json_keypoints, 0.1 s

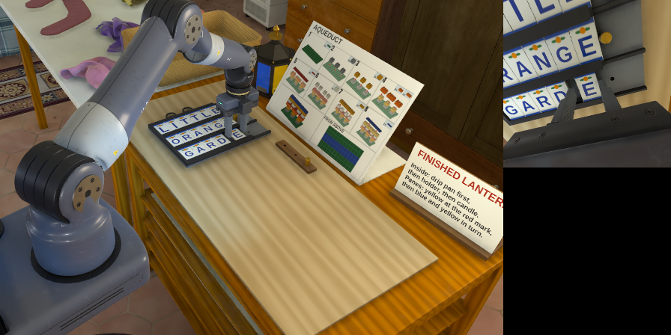R 637 177 43, -1 -1 -100, 99 -12 -1, 41. Base. Camera -182 -664 878, 56 53 -64, 72 -69 6
{"arm": {"points": [638.3, 177.8, 163.0, 607.2, 180.7, 43.2, 667.8, 173.5, 42.8]}, "base": [0.0, 0.0, 0.000]}

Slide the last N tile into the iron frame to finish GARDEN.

{"arm": {"points": [630.5, 191.3, 186.1, 594.5, 196.7, 66.3, 664.5, 184.5, 65.9]}, "base": [0.0, -0.1, 0.000]}
